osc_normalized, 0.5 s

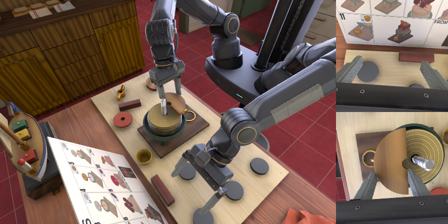R 524 -1 172, -1 20 -98, 100 5 0, 57. L 670 286 119, 61 0 -79, 0 -100 0, 110. Camera 807 416 640, -36 -57 -74, -82 57 -4

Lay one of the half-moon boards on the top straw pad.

[0.071, 0.007, -0.055, 0.000, 0.000, 0.000, 0.14, 0.000, 0.000, 0.000, 0.000, 0.000, 0.000, -1.00]
